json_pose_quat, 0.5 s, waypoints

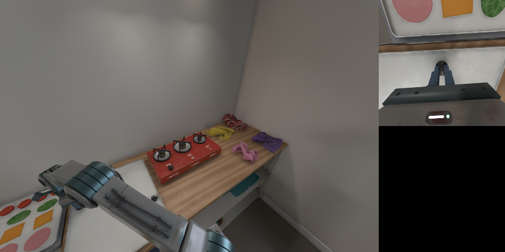R 586 415 40, 0 1 -100, 100 8 0, 11. Base. Camera 1 105 710, 74 -44 -51, -51 -86 0
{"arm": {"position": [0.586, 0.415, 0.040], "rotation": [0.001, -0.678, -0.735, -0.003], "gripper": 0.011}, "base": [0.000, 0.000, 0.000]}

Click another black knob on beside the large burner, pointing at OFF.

{"arm": {"position": [0.574, 0.236, 0.093], "rotation": [0.001, -0.514, -0.858, -0.001], "gripper": 0.000}}
